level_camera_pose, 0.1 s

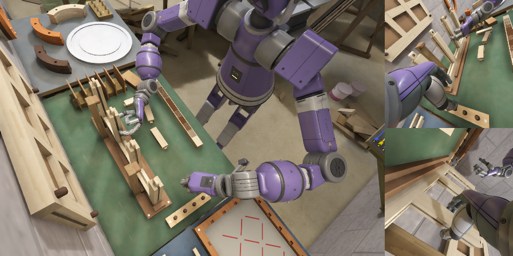R -176 766 430, -80 -3 -60, 60 3 -80, 49, tips 14 14 124, 24 79 125, 5 78 126, -10 42 60. L 131 744 200, 0 100 0, 97 0 -25, 46, tips 15 -16 125, 23 -77 126, 7 -77 125, -10 -40 66. Base. Camera 927, 13 85 50, 99 -15 0
R456691357420497440560503420049t500500500i500500500m500500500r500500500 L533686300500600500597500475046t500500500i500500500m500500500r500500500 B500500500

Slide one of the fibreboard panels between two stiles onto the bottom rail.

R457692358420497440560503420047t501501501i500498500r500499505 Lr500500499
